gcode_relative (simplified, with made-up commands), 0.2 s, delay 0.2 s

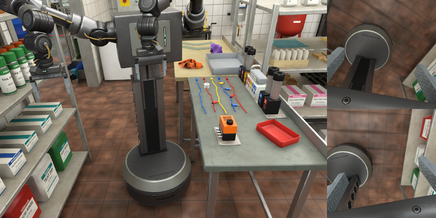R 375 -483 259, 0 0 -100, 0 -100 0, 110. L 386 -59 287, 0 0 -100, 2 -100 0, 110. Base. Camera 1328 -233 660, -84 20 -50, 25 97 -4

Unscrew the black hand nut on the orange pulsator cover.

T2 G91 G1 X23.7 Y36.0 Z-16.4 A-0.1 B0.2 C6.1 S78.0
